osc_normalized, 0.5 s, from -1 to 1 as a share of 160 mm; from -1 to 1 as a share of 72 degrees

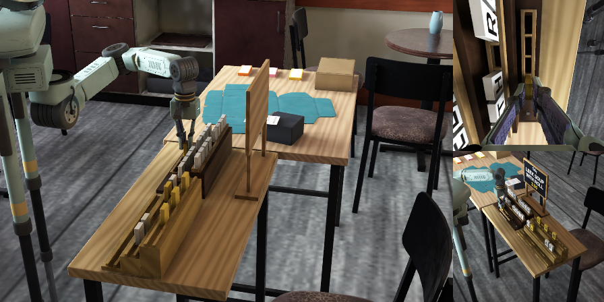R 618 -5 63, 0 0 -100, -91 40 0, 11. Base. Camera 438 -1716 852, 16 89 -43, 98 -18 0

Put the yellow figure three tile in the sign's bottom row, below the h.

[0.001, 0.000, -0.037, 0.000, 0.000, 0.000, 0.85, 0.000, 0.000, 0.000]
